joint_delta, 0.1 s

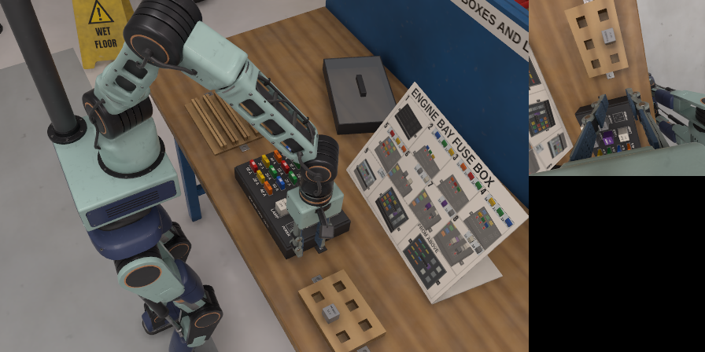R joints 74 30 27 115 -20 40 -125, 300 -341 129, 0 1 -100, -100 -1 0, 42. Torso joints 428. Base. Camera -72 -873 1156, 28 56 -78, 89 -45 -1

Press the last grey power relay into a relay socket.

R522546488422491531456500 B500500500
